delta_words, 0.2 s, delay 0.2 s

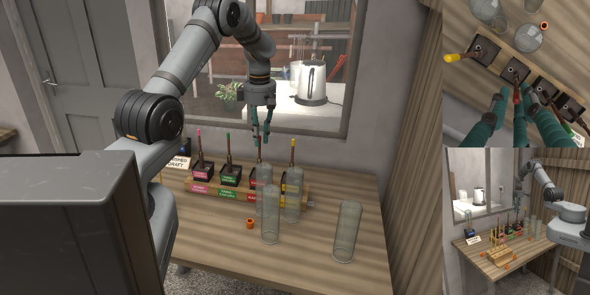R 102 491 928, 0 100 0, -52 0 -85, 24. Base. Camera 723, -3 48 87, 100 5 0

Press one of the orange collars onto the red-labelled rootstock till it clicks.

R left 16 up 52 near 6 ccw 1 open 16 B500500500
